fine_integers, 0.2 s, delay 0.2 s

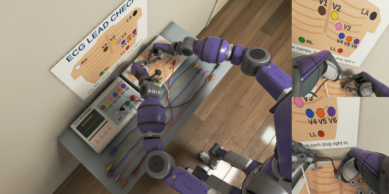R 719 -157 72, 15 60 -78, 97 -24 0, 4, tips 16 33 124, 15 61 125, 6 43 71, -10 40 65. L 707 -92 149, 21 -76 -62, -97 -26 0, 0, tips 15 -39 125, 17 -51 126, 6 -45 62, -10 -43 55. Base. Camera 401 243 1054, 20 -21 -96, -75 -66 -1
71898,-15666,7167,-20764,-16229,-7261,447,1575,3288,12385,1544,6128,12505,617,4342,7132,-1004,3986,6457,70718,-9160,14916,19273,-14740,9399,0,1504,-3891,12533,1657,-5140,12558,645,-4504,6240,-994,-4296,5543,0,0,0

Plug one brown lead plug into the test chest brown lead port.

71907,-15523,7251,-20806,-16274,-7214,467,1584,3304,12401,1518,6128,12495,605,4350,7453,-1005,4008,6597,70721,-9157,14928,19273,-14739,9396,0,1687,-6004,11718,2035,-3252,11790,646,-4506,6232,-990,-4229,5600,4,6,3
